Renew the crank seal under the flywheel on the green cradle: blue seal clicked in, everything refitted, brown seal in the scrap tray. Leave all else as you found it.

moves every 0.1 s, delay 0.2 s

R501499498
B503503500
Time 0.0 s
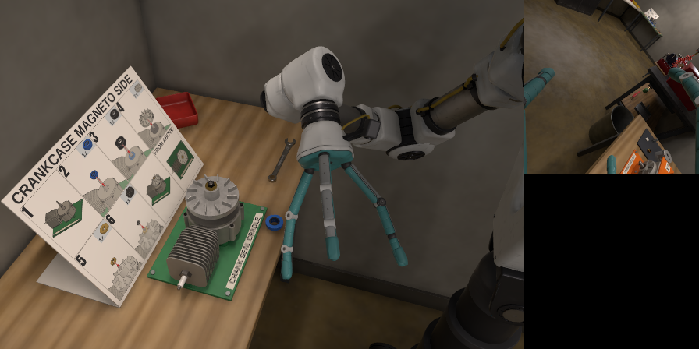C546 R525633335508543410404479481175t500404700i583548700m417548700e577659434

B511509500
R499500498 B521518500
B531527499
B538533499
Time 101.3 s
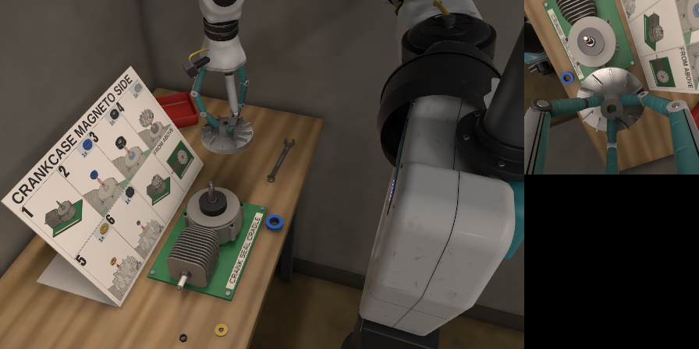C546 R481651435499600499464500593025t500482699i516509699m483511699e564583467

R505556516
R503561507
R502561500501500500500e494509500
R501559498
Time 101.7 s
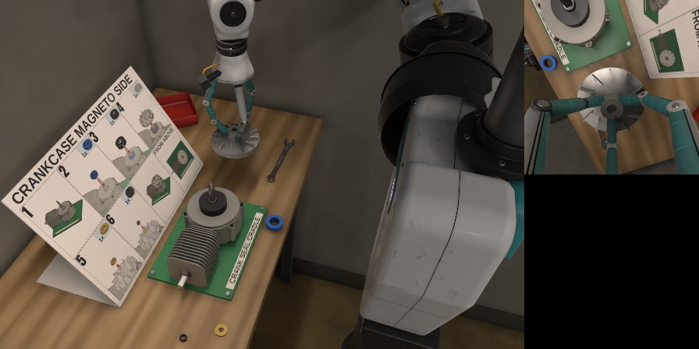C546 R483670444499600500464500593025t500482699i516509699m483511699e569585467

R501552498
R501544498
R501532498m529480486
R501522498
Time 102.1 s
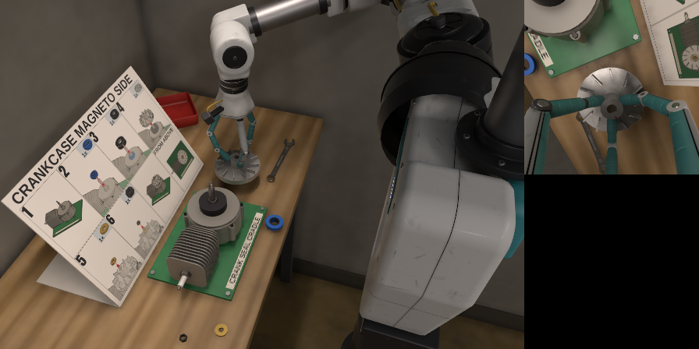C546 R483690444499600500464500593025t500482699i516509699m483511699e565589467

R501511498
R500505499t500517495i478488491m522485491
Rt500506499i492496498m508495498
Rt500499500i501500500m500501500
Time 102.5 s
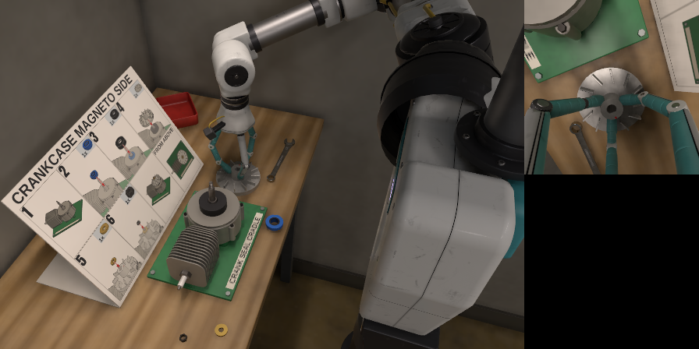C546 R484696443499600500464500593025t500482699i516509699m483510699e563591467

Ri501501500m499501500
Rt500499500i502501500m499501500
Rt500498500i502501500m499501500
Rt500497500i503502500m497502500
hold
Ri502501500
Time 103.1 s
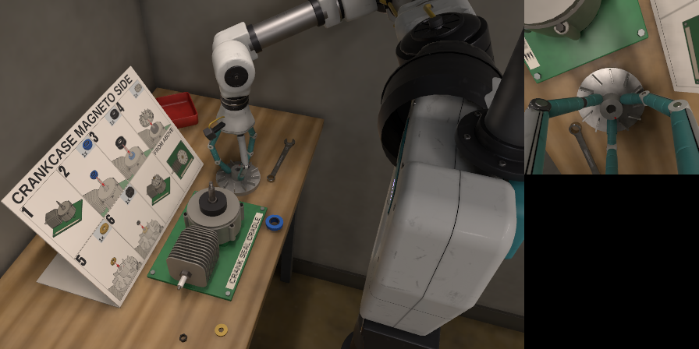C546 R483696444499600500464500593033t500478699i519511699m480512700e563591467

Rt500499500
Rt500499500m500499499
Rt500499500i501500500
Rt500499500
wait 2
R501485498t500494500i505503500m495503500
R501471498t500488500i510506500m490506500
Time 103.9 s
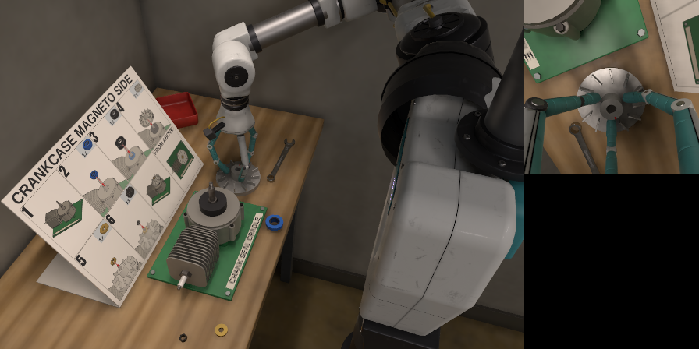C546 R483696444499600500464500593038t500475699i522512699m478512699e563591467

R501455499t500485500i513508500m487508500
R500445499
R500439497
R499436494
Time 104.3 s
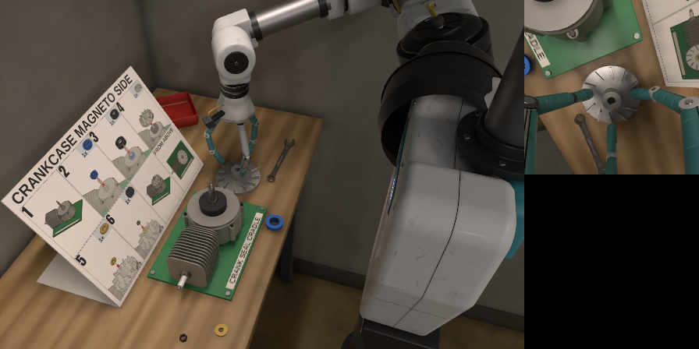C546 R484684444499600500464499593067t500460699i534520699m466520699e567587467

R497438484
R494443473
R489456459e478495503
R486469448
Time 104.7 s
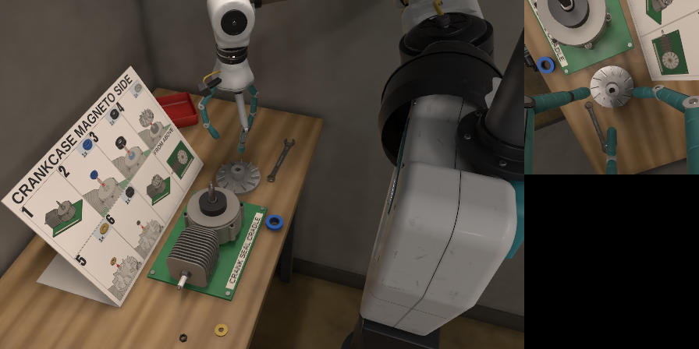C546 R482663439498600500464499593070t500459699i535521699m465521699e567584467

R484482441
R484491438
R484496440
R486500445
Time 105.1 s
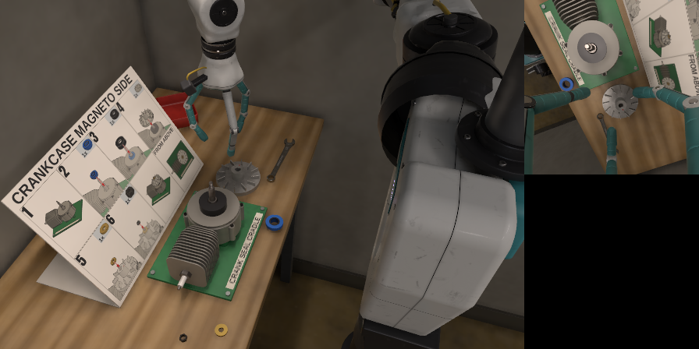C546 R477655421499600500464499593070t500459699i535521699m465521699e552585467

R489508457
R493516470
R497524484
R500528492
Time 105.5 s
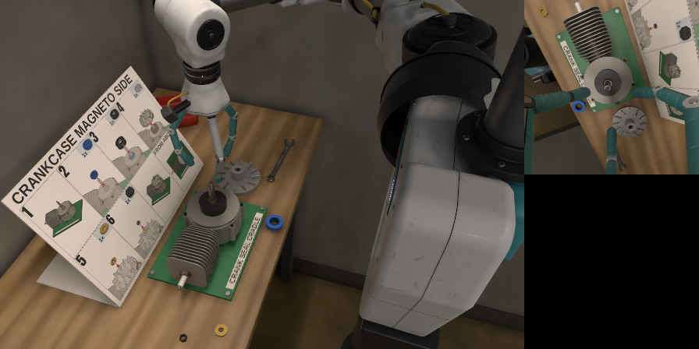C546 R473657405499600501464499593070t500459699i535521699m465521699e537588465

R501531497
R501532499
R500532499
R501531499
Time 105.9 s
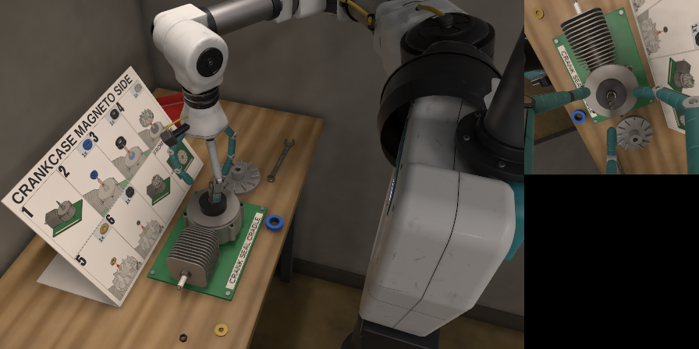C546 R473668404499600500464500593070t500459699i535521699m465521699e537592465

R501527498
R501522499
R500513499
hold
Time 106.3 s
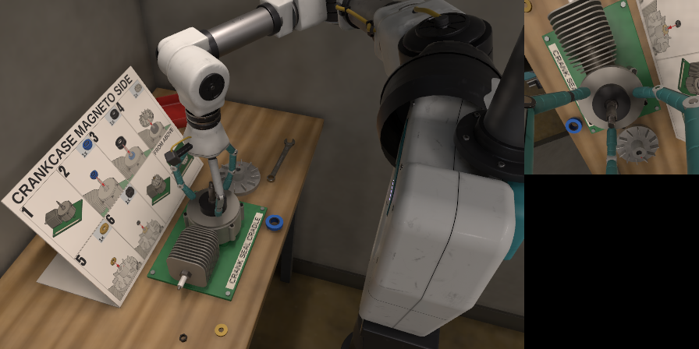C546 R473679404499600500464500593070t500459699i535521699m465521699e537596464

hold
R501499498t500503500i498499500m502499500
Rt500505500i496498500m504498500
hold
Rt500505500i496497500m504498500
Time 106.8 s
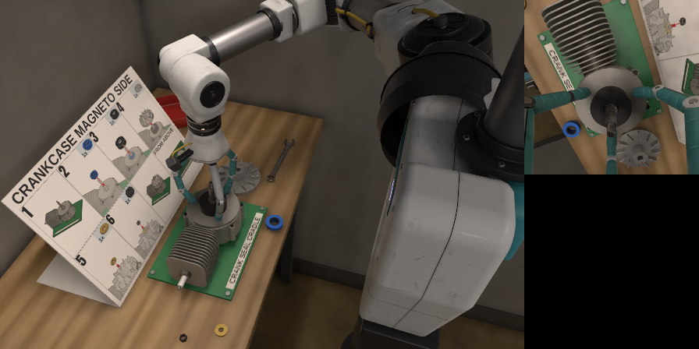C546 R473680404499600500464500593068t500460699i535520699m465520699e537597464

Rt500505500i496497500m504498500
Rt500505500i496497500m504497500
Rt500505500i496498500m504497500
Rt500501500i498499500m501499500
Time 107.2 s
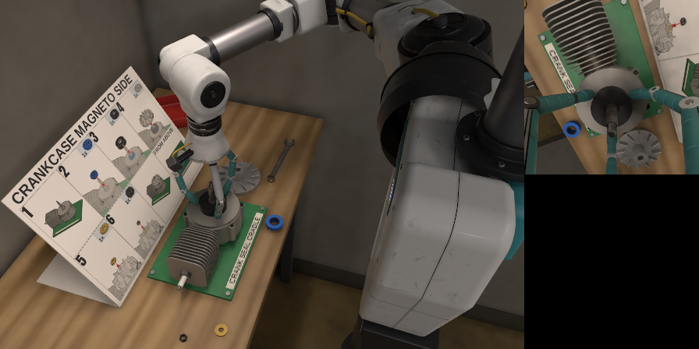C546 R473680404499600500464500593054t500468700i529517700m470517699e537597464

Rt500509498i489494497m511494498
Rt500516495i479488493m521488494
Rt500521494i473484491m527484491
hold
hold
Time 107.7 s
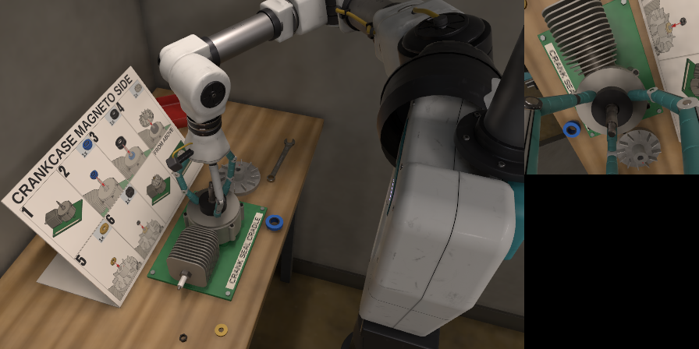C546 R473680404499600500464500593051t500469698i528516699m472517699e537597464

R500491499i474485492e503493502
R500482499
R500470499
R501460499
